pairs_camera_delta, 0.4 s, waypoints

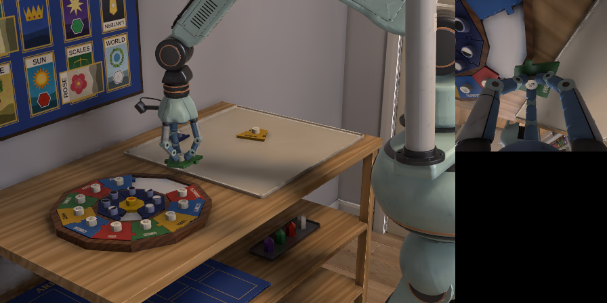R -116 6 1673, 2 92 38, 65 -30 70, 16, tips 0 -14 146, 14 8 147, -15 9 146. Base. Camera 707, -1 -93 -37

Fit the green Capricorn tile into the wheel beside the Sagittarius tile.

position x=-25 y=+41 z=-49 rotation rx=-0.3 ry=+17.1 rz=+7.2 grip=-14 thumb thumb_x=+0 thumb_y=+12 thumb_z=-6 index index_x=-16 index_y=-10 index_z=-10 middle middle_x=+17 middle_y=-10 middle_z=-10 | base forward=+0 left=+0 turn_left=+0.0
